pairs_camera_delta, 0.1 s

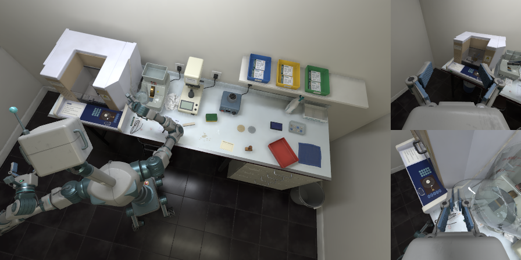R -460 -192 1374, -62 -32 72, 68 -68 28, 8. L -796 142 939, -30 -85 42, 95 -24 19, 96. Base. Camera 1496, 5 -39 -92

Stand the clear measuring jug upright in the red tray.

R: position x=+0 y=+0 z=-1 rotation rx=+0.7 ry=+0.7 rz=+0.0 grip=-8 | L: position x=+0 y=+0 z=+0 | base forward=+0 left=+0 turn_left=+0.0
